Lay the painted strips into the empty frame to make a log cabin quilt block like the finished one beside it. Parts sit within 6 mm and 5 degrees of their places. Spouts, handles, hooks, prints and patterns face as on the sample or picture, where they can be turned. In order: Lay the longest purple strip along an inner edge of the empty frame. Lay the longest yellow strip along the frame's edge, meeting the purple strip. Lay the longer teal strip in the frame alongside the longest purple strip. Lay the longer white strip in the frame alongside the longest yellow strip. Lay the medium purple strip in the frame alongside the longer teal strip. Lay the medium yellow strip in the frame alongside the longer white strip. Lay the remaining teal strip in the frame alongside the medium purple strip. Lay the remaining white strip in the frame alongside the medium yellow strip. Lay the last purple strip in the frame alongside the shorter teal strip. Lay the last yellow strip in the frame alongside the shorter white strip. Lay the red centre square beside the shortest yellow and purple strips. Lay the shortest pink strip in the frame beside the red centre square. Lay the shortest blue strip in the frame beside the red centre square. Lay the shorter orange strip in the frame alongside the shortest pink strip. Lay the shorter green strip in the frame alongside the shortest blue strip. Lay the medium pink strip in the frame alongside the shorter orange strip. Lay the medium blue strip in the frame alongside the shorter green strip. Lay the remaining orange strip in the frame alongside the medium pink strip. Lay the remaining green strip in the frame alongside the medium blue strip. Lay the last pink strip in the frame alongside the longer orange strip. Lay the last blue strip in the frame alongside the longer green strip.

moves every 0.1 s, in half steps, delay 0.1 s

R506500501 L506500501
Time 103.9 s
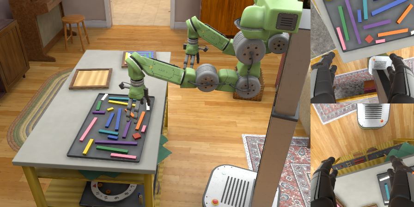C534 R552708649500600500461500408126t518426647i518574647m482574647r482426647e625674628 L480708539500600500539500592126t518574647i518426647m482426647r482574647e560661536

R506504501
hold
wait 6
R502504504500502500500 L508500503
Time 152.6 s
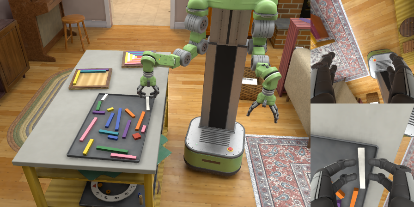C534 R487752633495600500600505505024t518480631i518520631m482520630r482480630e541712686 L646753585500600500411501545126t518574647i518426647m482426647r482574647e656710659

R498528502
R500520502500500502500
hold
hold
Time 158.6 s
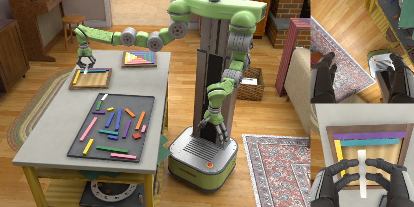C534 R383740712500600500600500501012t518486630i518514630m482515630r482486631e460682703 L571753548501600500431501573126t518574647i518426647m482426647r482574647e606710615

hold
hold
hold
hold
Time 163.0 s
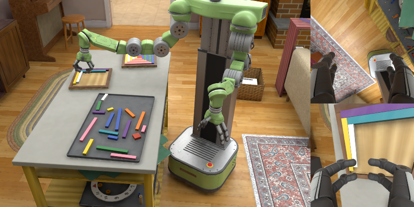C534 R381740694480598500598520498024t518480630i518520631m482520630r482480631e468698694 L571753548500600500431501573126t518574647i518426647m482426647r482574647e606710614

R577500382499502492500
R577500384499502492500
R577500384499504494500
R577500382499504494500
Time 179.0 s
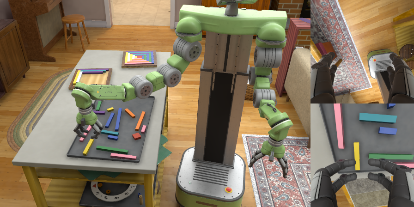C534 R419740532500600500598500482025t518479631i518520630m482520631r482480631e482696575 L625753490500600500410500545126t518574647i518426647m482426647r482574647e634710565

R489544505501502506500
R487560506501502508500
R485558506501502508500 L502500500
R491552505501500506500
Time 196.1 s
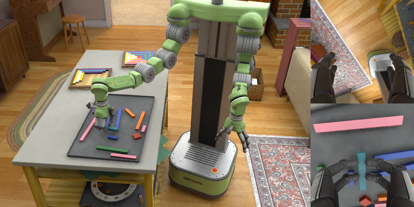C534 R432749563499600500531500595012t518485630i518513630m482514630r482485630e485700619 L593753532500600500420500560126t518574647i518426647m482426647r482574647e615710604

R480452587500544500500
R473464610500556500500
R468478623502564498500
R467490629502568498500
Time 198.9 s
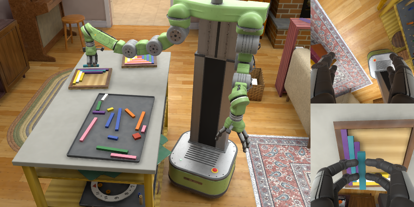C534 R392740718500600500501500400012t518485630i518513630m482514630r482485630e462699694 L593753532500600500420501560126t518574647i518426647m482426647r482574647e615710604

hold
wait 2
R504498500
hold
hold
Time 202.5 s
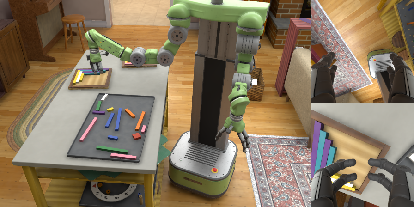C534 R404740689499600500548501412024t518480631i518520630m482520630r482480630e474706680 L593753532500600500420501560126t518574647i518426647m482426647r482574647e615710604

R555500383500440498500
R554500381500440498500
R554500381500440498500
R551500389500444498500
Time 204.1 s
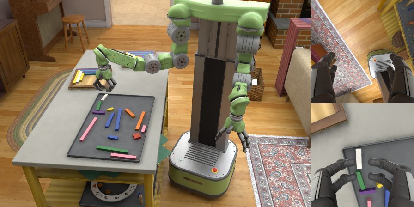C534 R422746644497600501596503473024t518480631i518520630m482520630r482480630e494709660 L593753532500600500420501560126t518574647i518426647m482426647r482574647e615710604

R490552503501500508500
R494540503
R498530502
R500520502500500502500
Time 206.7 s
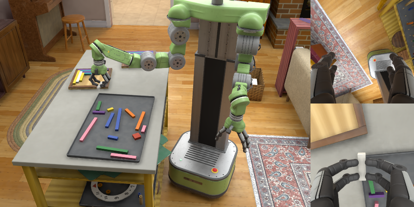C534 R412741658494600501598506479012t518485630i518514630m482514630r482486630e489706664 L593753532500600500420500560126t518574647i518426647m482426647r482574647e615710604

R443492599500486498500
R443498599502486498500
R446498601502488500500
R444496601500488500500
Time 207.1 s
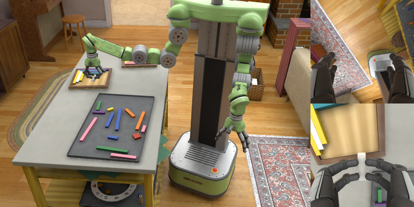C534 R399740678498600500599502489012t518485630i518514630m482514630r482486630e477699673 L593753532500600500420501560126t518574647i518426647m482426647r482574647e615710604

R445498599500486500500
R449498593500488500500
R454498584502490500500
R463496565502492500500
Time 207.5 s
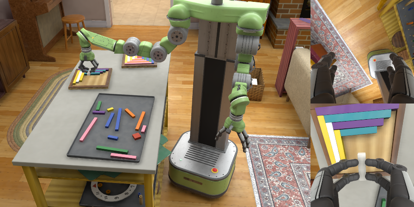C534 R388740698500600499600500497012t518485630i518514630m482514630r482486630e465690683 L593753532500600500420500560126t518574647i518426647m482426647r482574647e615710604

R475496543500494502500
R488498522
hold
R502500500
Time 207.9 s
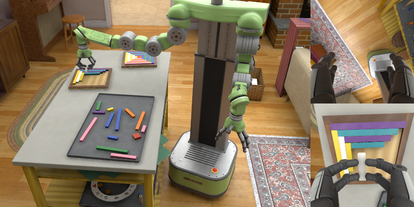C534 R383739706500600500600500501012t518485630i518514630m482514630r482486630e458683688 L593753532500600500420501560126t518574647i518426647m482426647r482574647e615710604

hold
Rt500504498
R496508500500500504500
R488520499501500506500
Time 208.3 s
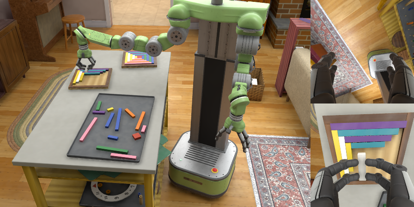C534 R383740706499600500600501501012t518485630i518514630m482514630r482486630e458684688 L593753532500600500420501560126t518574647i518426647m482426647r482574647e615710604

R484530498501500508500
R481532496499500508500
R485536496499500508500
R488532499501500506500
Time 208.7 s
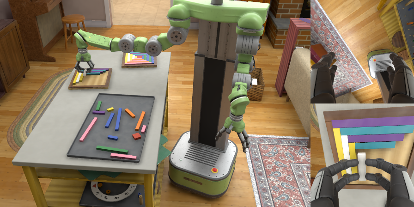C534 R379747705495600500600505501012t518485630i518514630m482514630r482486630e458687688 L593753532500600500420501560126t518574647i518426647m482426647r482574647e615710604

R496530500500500504500
R500526500
R502522502
R500512502
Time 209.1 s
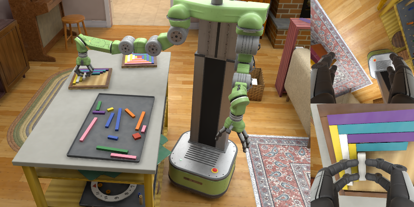C534 R378753705493600500600507501012t518485630i518514630m482514630r482486630e458690688 L593753532500600500420501560126t518574647i518426647m482426647r482574647e615710604

R498504504
R499502506
R499498506
hold
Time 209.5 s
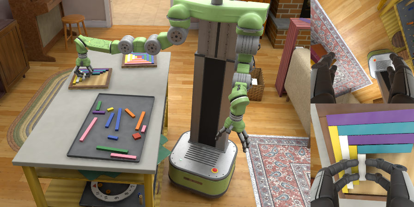C534 R377755706493600500600507501012t518486630i518514630m482514630r482486630e457689688 L593753532500600500420501560126t518574647i518426647m482426647r482574647e615710604

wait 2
Rt500502499i500496498m500496498r500504498
Rt500501500i500499500m500499500r500501500
Rt500499500i500501500m500501500r500499500
R502494500t500498500i500502500m500502500r500498500
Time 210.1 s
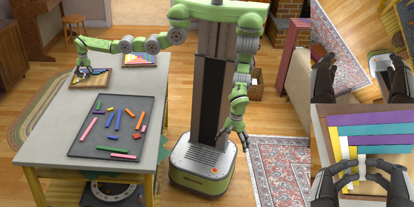C534 R377755706492600500600508501012t518486630i518514630m482514630r482486631e457689689 L593753532500600500420501560126t518574647i518426647m482426647r482574647e615710604

R502484500t500497500i500503500m500503500r500497500
R504472500t500495500i500505500m500505500r500495500
R507458489500496500500
R513452474500490500500r500497500
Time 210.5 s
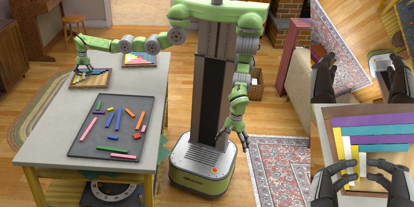C534 R377751706492600500600508501020t518481630i518518630m482518630r482482630e457688688 L593753532500600500420501560126t518574647i518426647m482426647r482574647e615710604

R522450449500480500500
R531456422500472498500t500500501i500501501e524504461 Le500502500
R540466395500460496500t500500501
R546476376502452496500
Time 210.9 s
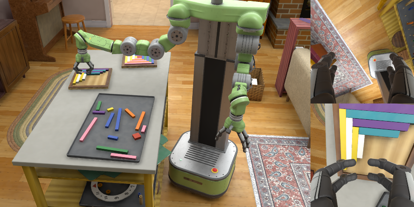C534 R381741693492600499598508517024t518480630i518520630m482519630r482480631e460690683 L593752532501600500420501560126t518574647i518426647m482426647r482574647e615710604

R551492367502450496500m500501500
R550496365502448496500
R551500367500448496500
R551498367500448496500
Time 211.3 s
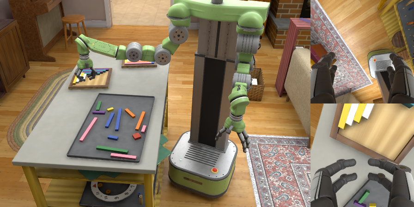C534 R391740666495600498586505551024t518480631i518520631m482520630r482480631e468693670 L593753532501600500420501560126t518574647i518426647m482426647r482574647e615710604

R551500369502448496500
R549500371502448496500
R549500373502450498500
R547498374500450498500
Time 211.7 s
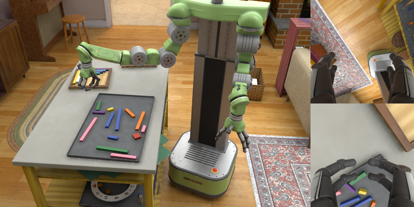C534 R400740639498600498562503579024t518480631i518520631m482520630r482480631e475694658 L593753532500600500420501560126t518574647i518426647m482426647r482574647e615710604

R547498374502450498500
R546498378502450498500
R543498386502454498500
R536496399500458500500
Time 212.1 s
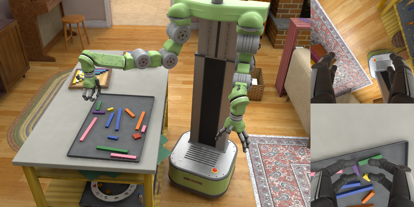C534 R410740613499600500530500595024t518480631i518520631m482520630r482480631e479693646 L593753532500600500420501560126t518574647i518426647m482426647r482574647e615710604

R529496424500468500500
R520498449500478500500
R509498475
R505500493
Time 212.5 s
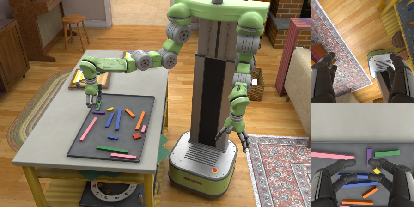C534 R415740598499600501509499600024t518480631i518520631m482520630r482480631e480691638 L593753532500600500420501560126t518574647i518426647m482426647r482574647e615710604

R502498502498500500500
R502496502
R502498502500500500500
R503510508506500499500
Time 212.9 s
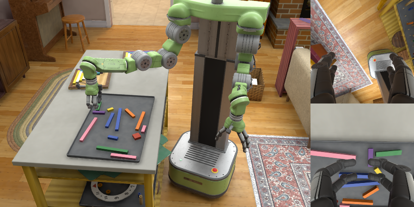C534 R415740598500600500509500600024t518480631i518520631m482520630r482480631e480691637 L593753532500600500420501560126t518574647i518426647m482426647r482574647e615710604

R504522514510500499500
R504530520512498499500
R505536524512498501500
R505540526512498501500
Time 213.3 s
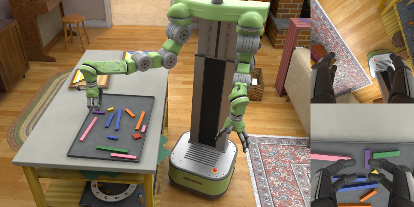C534 R415745601501600507508493599024t518480631i518520631m482520630r482480631e480692637 L593753532500600500420501560126t518574647i518426647m482426647r482574647e615710604

R505542524508500499500
R504540518504500500500
R503538512
R503530508
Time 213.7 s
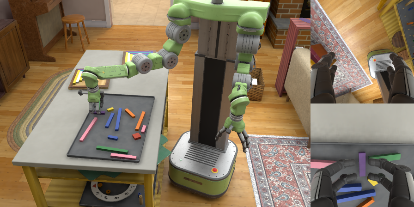C534 R416754605501599512508488599024t518480631i518520631m482520630r482480631e481696638 L593753532500600500420501560126t518574647i518426647m482426647r482574647e615710604

R503520506
R502510504
hold
hold
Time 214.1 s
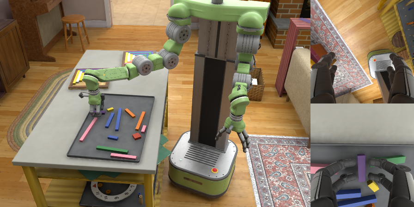C534 R416758606500599512508488599024t518480631i518520630m482520630r482480631e481699638 L593753532500600500420501560126t518574647i518426647m482426647r482574647e615710604

Rt500505500i500496501m500495501r500505500
hold
Rt500505500i500496501m500495500r500505500
Rt500503500i500496501m500494500r500505500
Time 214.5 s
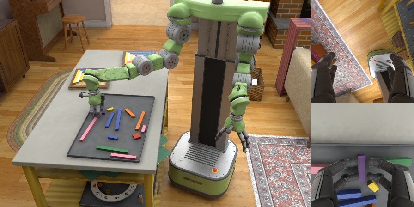C534 R416758606500599512508488599016t518484631i518516630m482517631r482484631e481699638 L593753532500600500420501560126t518574647i518426647m482426647r482574647e615710604

Rt500503500i500496501m500494500r500505500
Rt500498500i500500501m500499500r500501500
Rt500500498i500498498m500497497r500503497
Rt500501497i500495496m500495496r500505496
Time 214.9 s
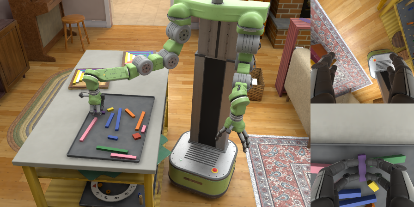C534 R416758606500599512508488599013t518485631i518514631m482514631r482486631e481699638 L593753532500600500420501560126t518574647i518426647m482426647r482574647e615710604

R502492502t500502498i500496497m500495497
R502476502t500502499i500495498r500506498
R500458504500504500500t500503499m500494497r500507497
R501444512500510500500i500494497m500493497r500508497
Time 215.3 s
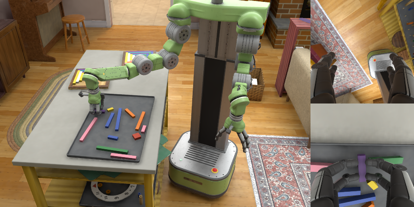C534 R416755606501599512508488599012t518485629i518514630m482514630r482486630e481698638 L593753532500600500420501560126t518574647i518426647m482426647r482574647e615710604

R501438526498520500500i500493497m500492497r500509496
R499442544498536500500t500504498m500492496
R497452563498552500500
R493464577498566500500r500509495
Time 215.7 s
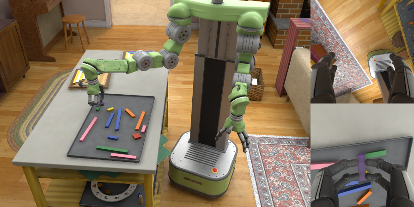C534 R415743612502599510527489596012t518485630i518513630m482514630r482486631e481693641 L593753532500600500420501560126t518574647i518426647m482426647r482574647e615710604

R492478586498574500500
R488490588498576500500
R486496586498576500500
R482498585498576502500
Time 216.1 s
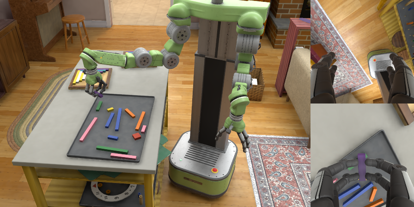C534 R413740630506600506572492569012t518485630i518513630m482514630r482486631e481693650 L593753532500600500420501560126t518574647i518426647m482426647r482574647e615710604

R480500587500576502500
R478498587500576502500
R476496587500576502500
R476498589500576504500
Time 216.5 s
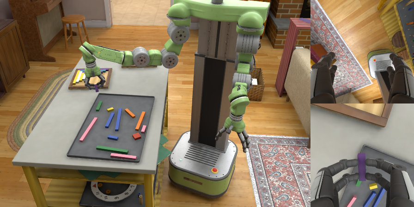C534 R408740647507600501598493521012t518485630i518513630m482514630r482486631e478696659 L593753532500600500420501560126t518574647i518426647m482426647r482574647e615710604

R475498592500576504500
R473498592500576504500
R471498594500576504500
R471498596502576504500
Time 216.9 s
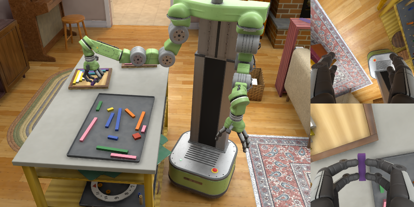C534 R402740666504600498594495466012t518485630i518513630m482514630r482486631e474699668 L593753532500600500420500560126t518574647i518426647m482426647r482574647e615710604

R471496598502576502500
R472496600502576502500
R472498602502576504500
R474498604504576504500
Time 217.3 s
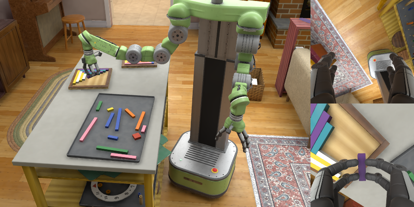C534 R395740687502600497562497422012t518485630i518513630m482514630r482486631e468700678 L593753532500600500420500560126t518574647i518426647m482426647r482574647e615710604

R478498599504572502500
R479496593504568502500
R485496576502556502500
R490496556502540502500
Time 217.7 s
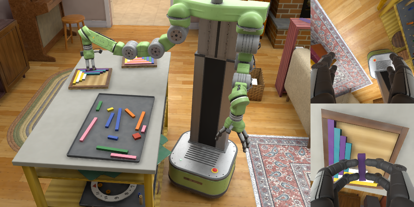C534 R390740707501600499516499401012t518485630i518513630m482514630r482486631e462698688 L593753532500600500420500560126t518574647i518426647m482426647r482574647e615710604

R496498533502524502500
R500498514
hold
R502498500500500502500
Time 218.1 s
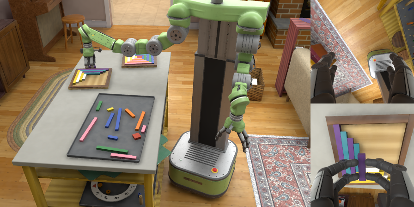C534 R389740713500600500501500400012t518485630i518513630m482514630r482486631e461696692 L593753532500600500420501560126t518574647i518426647m482426647r482574647e615710604

hold
hold
R506516499494500501500
R508536497488500499500
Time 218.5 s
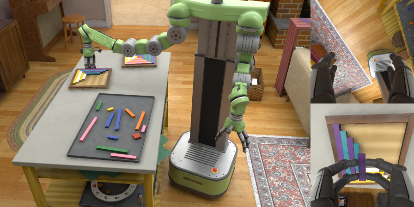C534 R389740713499600500501500400012t518485630i518513630m482514630r482486631e461696692 L593753532500600500420501560126t518574647i518426647m482426647r482574647e615710604

R507548495484500500500
R506542497486500500500
R506536499490500501500
R502528500494500501500
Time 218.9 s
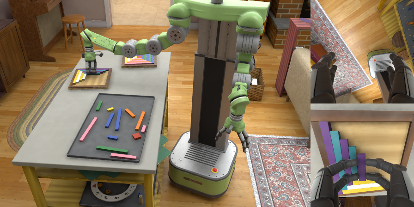C534 R390750712500599490501490401012t518485630i518513630m482514630r482486631e462699694 L593753532500600500420501560126t518574647i518426647m482426647r482574647e615710604

R502520502
R500510504t500503499
R498506504
R497500506
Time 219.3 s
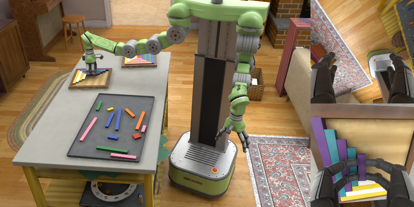C534 R389754712500599488501488401012t518485630i518513630m482514630r482485631e462700695 L593753532500600500420501560126t518574647i518426647m482426647r482574647e615710604

hold
hold
Rr500510494
hold
Rt500502499i500495498m500494497r500508496
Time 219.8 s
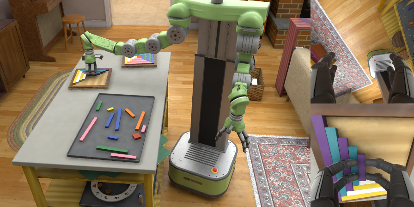C534 R389754713500599488501488401012t518485630i518513630m482514630r482485631e461698695 L593753532500600500420501560126t518574647i518426647m482426647r482574647e615710604

Rt500501500i500498499m500498499r500503499
R502500502t500499500i500501500m500501500r500499500
Rt500498500
R502494500t500497500i500503500m500503500r500497500
R502484500t500497500i500503500m500503500r500496500
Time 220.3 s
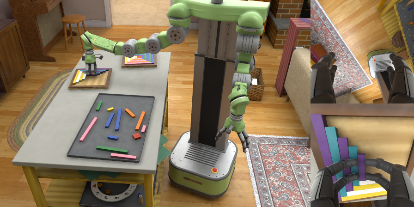C534 R389754713500599488501488401013t518484630i518514630m482514630r482485631e461698695 L593753532500600500420501560126t518574647i518426647m482426647r482574647e615710604

R504472500t500496500i500506500m500505500r500495500
R507460493m500504500
R514454480500498500500
R523454459502494500500m500502500
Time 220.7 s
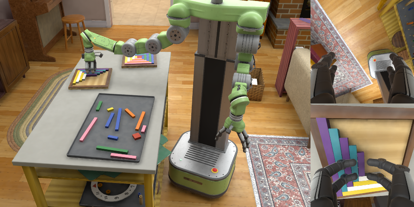C534 R389749712500599488501488401023t518480630i518519630m482518630r482481631e461698695 L593753532500600500420501560126t518574647i518426647m482426647r482574647e615710604

R533458438502490500500
R540468417502486500500
R549478400502484500500
R552488393504484500500
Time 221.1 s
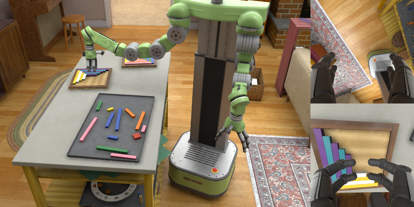C534 R394741700500599490507490401025t518479630i518520630m482520631r482480631e466703688 L593753532500600500420501560126t518574647i518426647m482426647r482574647e615710604

R552494393504484498500
R552498393502484498500
R552500391502482498500
R552500391502482498500
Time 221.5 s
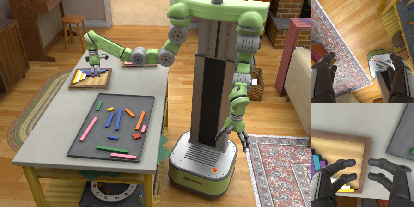C534 R405740678500600493518493402025t518479630i518520630m482520631r482480631e476704676 L593753532500600500420501560126t518574647i518426647m482426647r482574647e615710604

R550500391504484500500
R550500393504484500500
R550500393502484500500
R550498393502482500500
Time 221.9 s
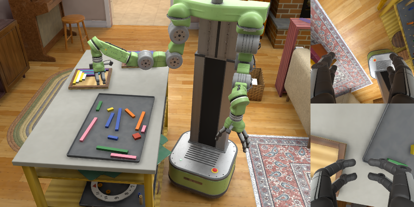C534 R415740656500600496530496405025t518479630i518520630m482520631r482480631e486705665 L593753532501600500420501560126t518574647i518426647m482426647r482574647e615710604

R548498394502484500500
R546500394502484500500
R546500394502484500500
R543498400502484502500
